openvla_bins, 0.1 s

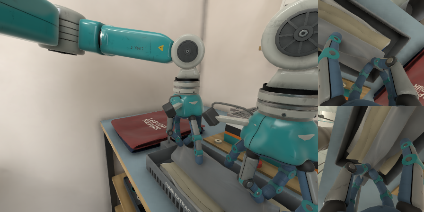R 157 131 219, 0 97 26, 97 -6 23, 0, tips 0 -10 121, 75 0 122, 0 3 118, -33 0 123. L 64 92 373, 0 97 25, -97 7 -24, 0, tips 0 9 121, 75 0 122, 0 -3 119, -36 0 123. Base. Head 39 15. Camera 271, 0 -97 -26

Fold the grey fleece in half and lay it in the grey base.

127 130 127 128 128 128 0 128 128 128 128 128 128 128 128 128 128 128 128 127 130 128 128 128 128 0 128 128 128 128 128 128 128 128 128 128 128 128 128 128 128 128 128
